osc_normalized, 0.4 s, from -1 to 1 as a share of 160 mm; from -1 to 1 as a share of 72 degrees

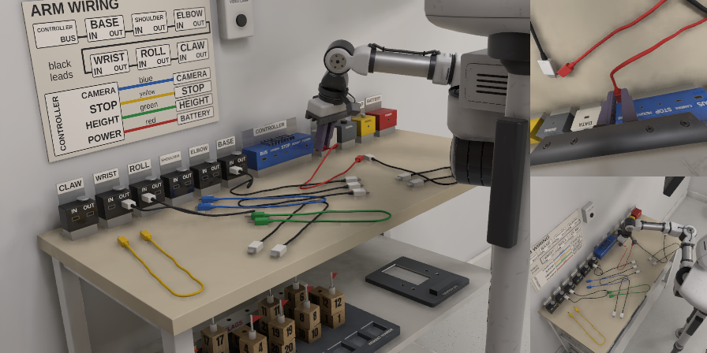R 755 -152 55, 28 0 -96, -1 100 0, 11. Base. Camera -255 920 460, 72 -63 -31, -67 -74 -6

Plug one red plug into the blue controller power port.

[0.034, 0.012, -0.001, -0.001, 0.003, -0.001, 1.00, 0.000, 0.000, 0.000]
